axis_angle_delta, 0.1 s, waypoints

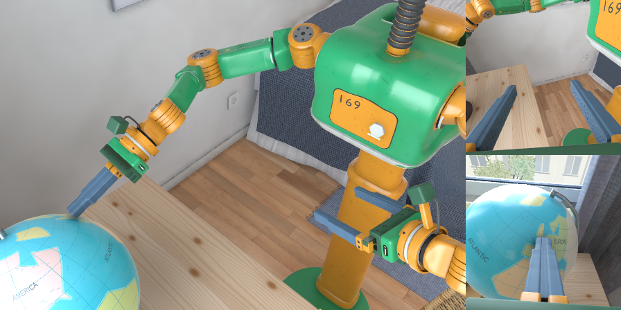R 603 -268 1088, 91 -6 -40, -6 -100 1, 0. L 304 76 1119, -23 -90 -38, -97 24 2, 80. Camera 769 250 1673, -53 -49 -69, -68 73 1

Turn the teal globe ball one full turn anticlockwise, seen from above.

right position: 0.9 -4.4 -2.3; rotation: -0.05 0.91 -0.41 1.2
left position: 0.2 0.0 -0.1; rotation: 0.60 0.60 0.53 0.1
